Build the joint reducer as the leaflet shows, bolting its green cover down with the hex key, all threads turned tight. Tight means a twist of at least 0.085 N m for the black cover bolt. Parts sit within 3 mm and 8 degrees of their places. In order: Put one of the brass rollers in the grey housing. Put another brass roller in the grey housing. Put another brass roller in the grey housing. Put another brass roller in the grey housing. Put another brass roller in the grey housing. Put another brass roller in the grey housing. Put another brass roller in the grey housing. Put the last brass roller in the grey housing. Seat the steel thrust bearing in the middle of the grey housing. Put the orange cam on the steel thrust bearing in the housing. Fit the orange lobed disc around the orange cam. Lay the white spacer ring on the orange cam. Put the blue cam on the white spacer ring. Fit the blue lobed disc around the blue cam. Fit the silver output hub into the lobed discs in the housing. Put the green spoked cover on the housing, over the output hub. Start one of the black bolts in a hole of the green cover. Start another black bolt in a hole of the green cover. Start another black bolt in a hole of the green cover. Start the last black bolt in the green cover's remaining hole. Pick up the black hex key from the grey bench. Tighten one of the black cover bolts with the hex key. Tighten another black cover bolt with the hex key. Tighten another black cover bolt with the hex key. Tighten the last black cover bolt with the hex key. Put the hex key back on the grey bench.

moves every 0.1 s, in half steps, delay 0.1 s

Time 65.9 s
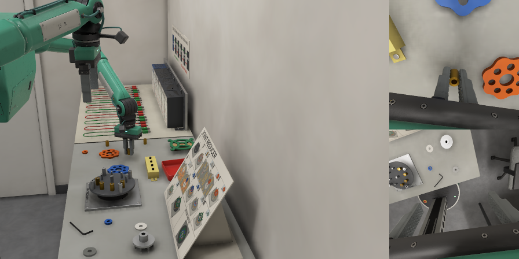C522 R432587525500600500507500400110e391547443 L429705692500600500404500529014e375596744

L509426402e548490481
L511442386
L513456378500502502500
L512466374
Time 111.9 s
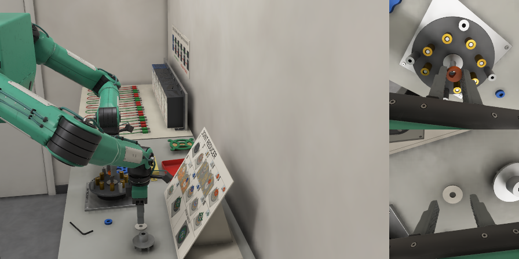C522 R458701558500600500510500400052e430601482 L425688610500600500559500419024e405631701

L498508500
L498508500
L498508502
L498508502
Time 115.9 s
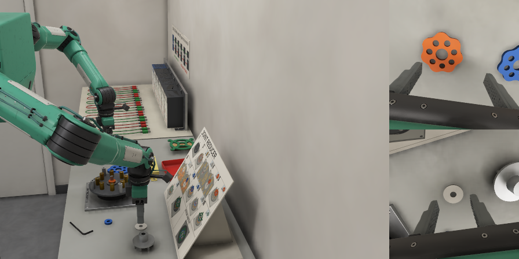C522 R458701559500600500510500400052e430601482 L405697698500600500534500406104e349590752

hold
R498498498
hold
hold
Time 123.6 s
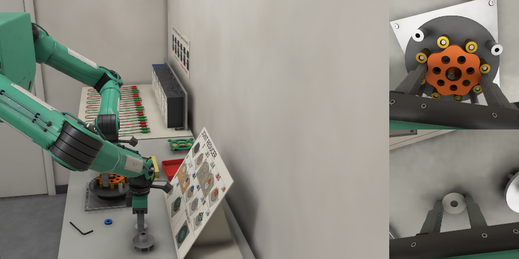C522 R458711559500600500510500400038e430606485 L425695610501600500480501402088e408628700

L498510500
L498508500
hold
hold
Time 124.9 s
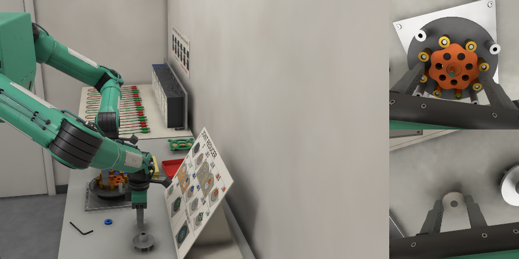C522 R457704560500600500510500400038e430604484 L425691611501600500480501402096e408627701

R457420569e525470527 L494474589500494502500e468462578
R446438591e530488551 L495490621500490500500e445456601
R437458604500498500500e530504569 L493506638500486500500e423456607
R433472606e529512579 L491518636500486500500e416458598
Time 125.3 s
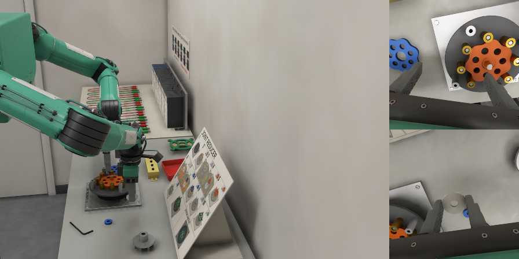C522 R446689578500600500510500401038e436598493 L424687635500600500487500401103e396618722

R431482604500498500500e526520590 L492532626500486500500e419462582
R433490602e521524596 L494542611500488500500
R436496598e515524595 L495544579
R443500589 L495540547
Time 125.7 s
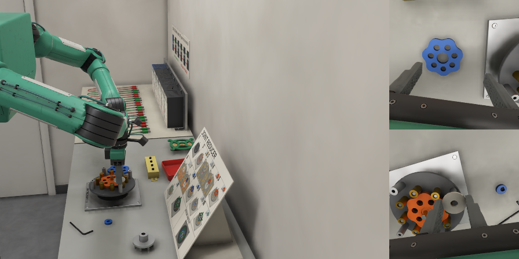C522 R433686597500600499511499401038e440601507 L423694657500600500495500400103e384612734

R455502567502498500500 L498524518502498500500
R469504544
R484502520
L500496496500500500500
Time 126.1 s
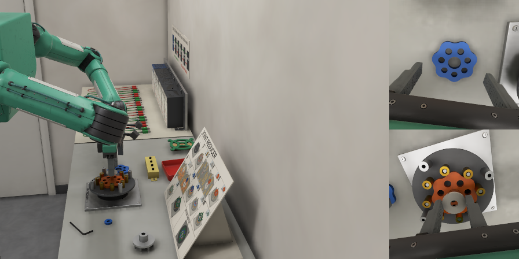C522 R425687611500600500512500401038e440606522 L423699661500600500496500400103e380612736

hold
L498498500
hold
hold
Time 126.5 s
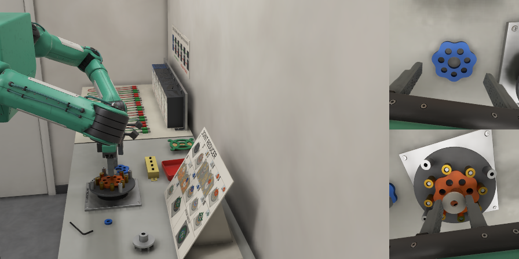C522 R425687611500600500512500401038e440607523 L423699661500600500496500400103e380612736

R498498496 L498498496
hold
R500498496
hold
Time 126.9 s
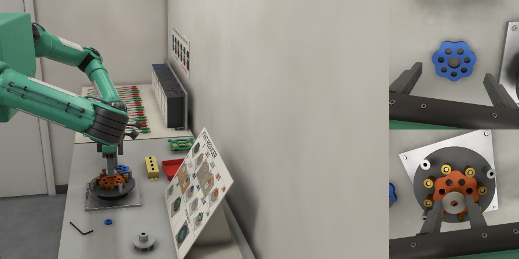C522 R425687611500600500512500401038e440606523 L422699661500600500496500400103e380612736

hold
hold
R498504498
R498510498
R498510498
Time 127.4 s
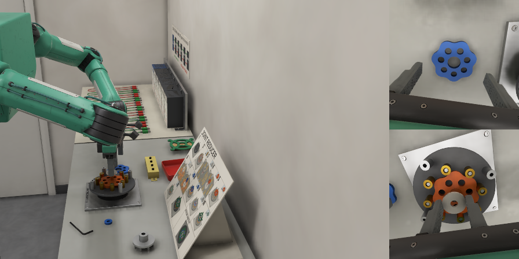C522 R425688611500600500512500401038e440607523 L422699661500600500496500400103e380612736

R498508498
R498508498
R498508498
R498508498
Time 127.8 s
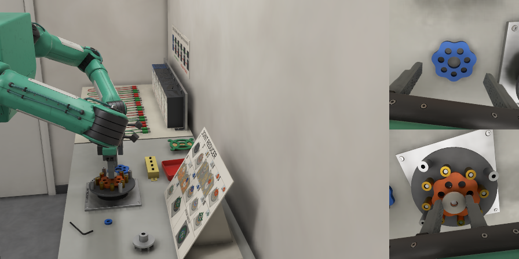C522 R425690611500600500512500401038e440608523 L422699661500600500496500400103e380612736

R498508498
hold
hold
hold
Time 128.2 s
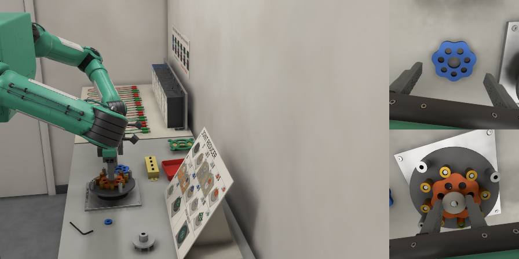C522 R425692611500600500512500401038e439609523 L422699661500600500496500400103e380612736

R498504498
R498510498
R498512498
R500510498
R498508498
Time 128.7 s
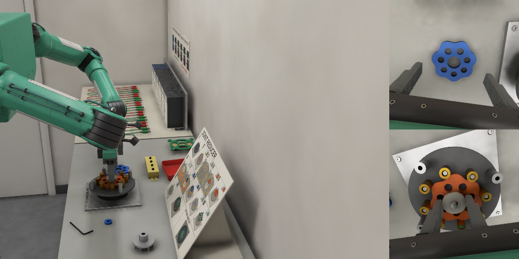C522 R425693611500600500512500401038e439610523 L422699661500600500496500400103e380612736

R498508498
hold
hold
hold
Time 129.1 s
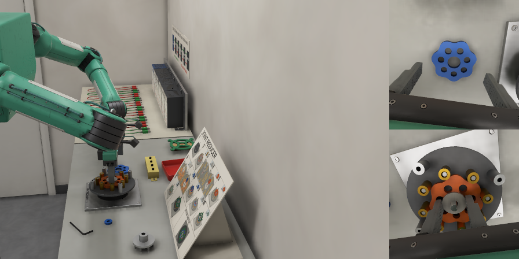C522 R425695611500600500512500401038e439611524 L422699661500600500496500400103e380612736

R500502498500500500510 L500498496
R500502498500500500509
R498502496
hold
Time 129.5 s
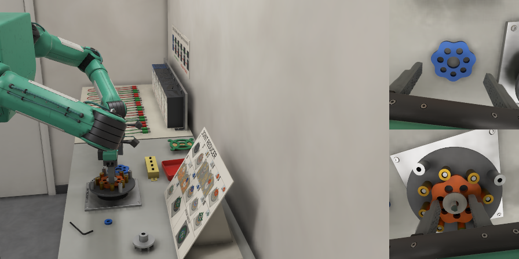C522 R425695611500600500512500401047e439611524 L423699660500600500496500400103e380612736

R498498496
R498480496e506484501
R499460494
R501456472
R504466441500502500492
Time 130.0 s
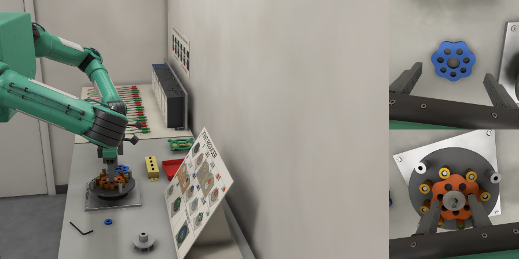C522 R425690610500600500512500401047e440607521 L423699660500600500496500400103e380612736

R506482407 L498498498
R509498380500500500500e486474391
R510514372e477476386
R510526374e466486391
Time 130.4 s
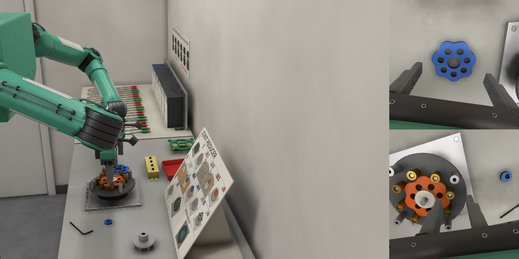C522 R427687593500600500511500401039e438603505 L423699661500600500496500400103e380612736

R507542386e461498406
R505552401e461504424
R503552433
R502542462
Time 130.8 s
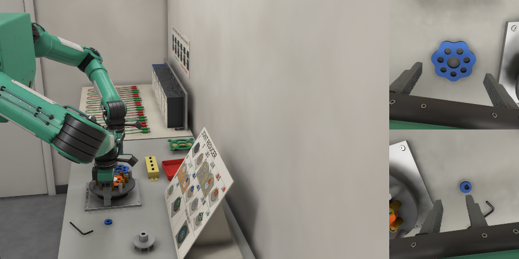C522 R429695569500600500511500401039e431602484 L422699660500600500496500400103e380612736

R500524484
hold
hold
hold
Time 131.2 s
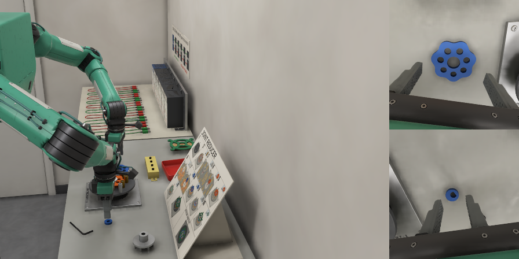C522 R430701564500600500511500401039e428604481 L423699661500600500496500400103e380612736

hold
hold
R498498500
R498498502
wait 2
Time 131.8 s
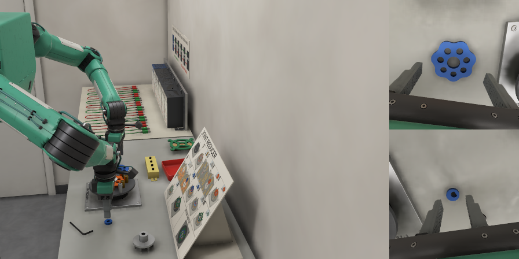C522 R430701564500600500511500401039e428604481 L423699660500600500496500400103e380612736

hold
R496520500
R496540502
R496546502
R498538502
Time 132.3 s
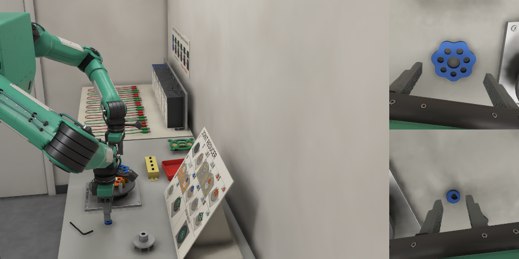C522 R430705564500600500511500401039e428607483 L422699660500600500496500400103e380612736

R498522498e503508510
R498508498e505498506
Re502498504
hold
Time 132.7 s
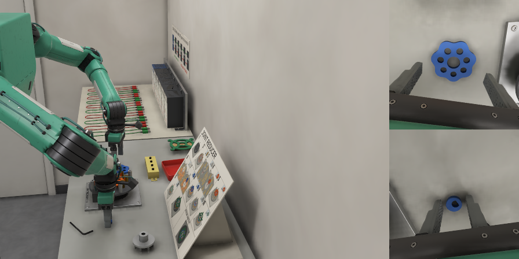C522 R430711565500600500511500401039e428609484 L423699660500600500496500400103e380612736

hold
R498500500500500500461
hold
R498500498
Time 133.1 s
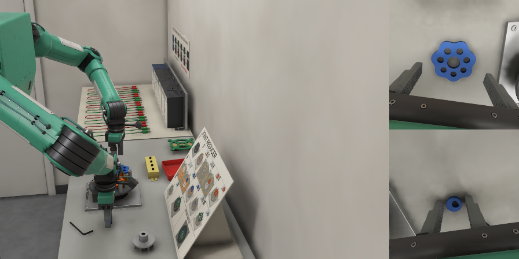C522 R430711565500600500511500401026e428609485 L423699660500600500496500400103e380612736

hold
hold
hold
R498478500
R499454506500502500500
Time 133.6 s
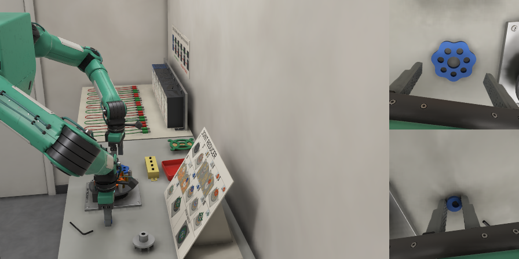C522 R429709565500600500511500401024e428608484 L423699661500600500496500400103e380612736

R497432528500508500500
R494422555500516500500
R491428582500520500500e533488559
R489440600500524500500e537498582
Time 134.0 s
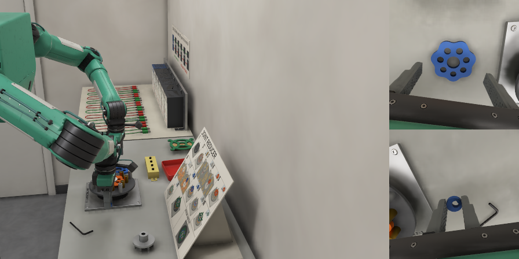C522 R429696573500600500503500400024e430605486 L422699660500600500496500400103e380612736

R488454612500526500500e533512597
R487468614500526500500e525520602
R486478608500522498500e519520602
R489486600500518498500e513518597
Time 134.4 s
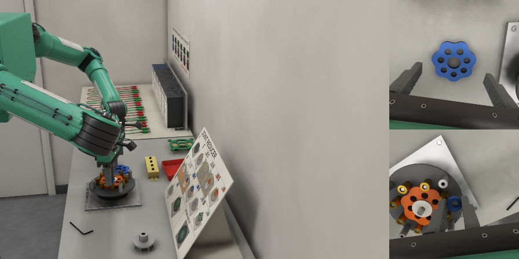C522 R426687599500600499483499401024e438608511 L423699661500600500496500400103e380612736

R491494578502510500500
R494502551502504500500
R496502523
R498500504
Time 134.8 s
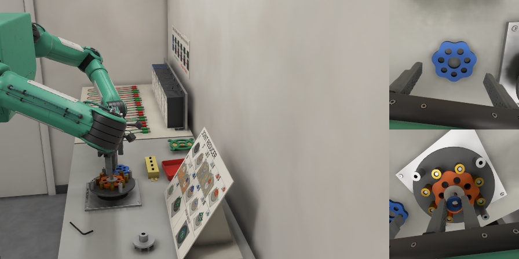C522 R425687612500600499478499402024e439610522 L423699661500600500496500400103e380612736

hold
hold
hold
hold
R498502498 L498514500
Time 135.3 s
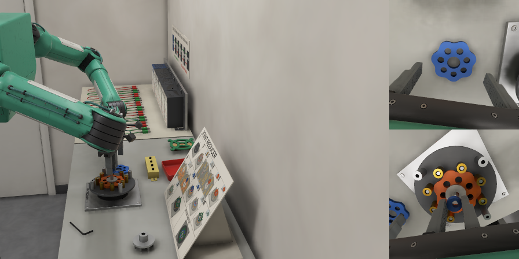C522 R425687612501600500478500402024e439611523 L423699661500600500496500400103e380612736

R498508498 L498530500
R498510498500498500500 L498542500
R498510498 L498544500
R498508498 L498538500
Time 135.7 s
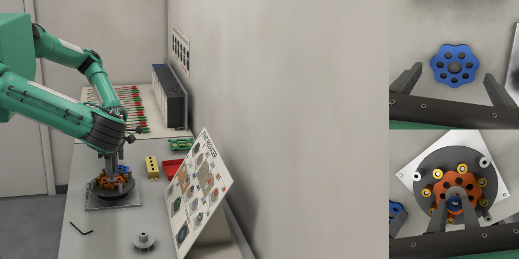C522 R425689612501600500479500402024e438612523 L423706661500600500496500400103e380614735

R498506498 L498528498
R500506496 L498516498
R500508496
R498506498
